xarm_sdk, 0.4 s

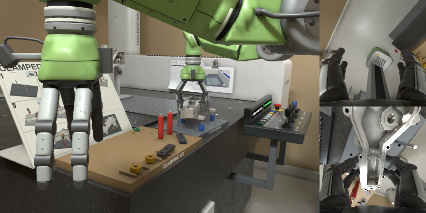R 493 -338 956, 0 0 -100, -94 -34 0, 51, tips 19 -35 146, 18 32 146, -18 29 146, -18 -36 146. L 415 396 1025, 0 0 -100, 49 -87 0, 126, tips 18 74 147, 18 -74 147, -18 -74 147, -18 74 147. Base. Camera 174 664 1157, 40 -89 -20, -91 -42 2
right.set_servo_cartesian([493.2, -338.3, 955.5, 179.9, 0.2, -70.3])
right.set_gripper_position(343)
right.move_thumb(18.5, -35.1, 145.9)
right.move_index(18.4, 31.7, 146.2)
right.move_middle(-18.4, 29.1, 145.9)
right.move_ring(-18.4, -36.3, 146.0)
left.set_servo_cartesian([414.9, 396.1, 1024.8, -180.0, 0.0, 29.6])
left.set_gripper_position(850)
left.move_thumb(18.4, 74.0, 146.6)
left.move_index(18.4, -74.1, 146.5)
left.move_middle(-18.4, -74.1, 146.5)
left.move_ring(-18.4, 74.1, 146.5)
base.move(0.0, 0.0, 0.0)

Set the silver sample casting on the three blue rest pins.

right.set_servo_cartesian([493.1, -337.6, 954.9, 179.5, -0.7, -70.3])
right.set_gripper_position(242)
right.move_thumb(18.5, -3.9, 135.2)
right.move_index(18.4, -13.0, 125.5)
right.move_middle(-18.4, -14.4, 125.4)
right.move_ring(-18.4, 7.7, 129.1)
left.set_servo_cartesian([414.6, 396.1, 1025.0, -180.0, 0.0, 29.6])
base.move(0.0, 0.1, 0.0)
